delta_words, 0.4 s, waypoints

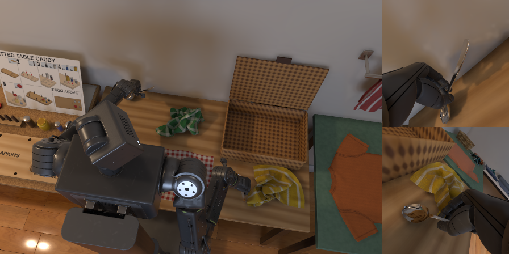R 228 1363 400, 0 100 0, 100 0 -5, 2, tips 12 32 104, 18 47 106, 4 47 105, -10 48 102, -23 49 92. L -263 1363 888, 0 100 0, -15 0 -99, 3, tips 13 -31 104, 18 -47 105, 3 -47 105, -10 -47 102, -24 -50 92. Base. Camera 1420, 1 89 45, 100 -1 0

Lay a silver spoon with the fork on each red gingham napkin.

R down 41 close 2t501503500i499494499m500498500r500491500l500491500 L right 1 down 42 away 4 close 1t500499500i500500500m500500500r500500500l500500500 B500500500
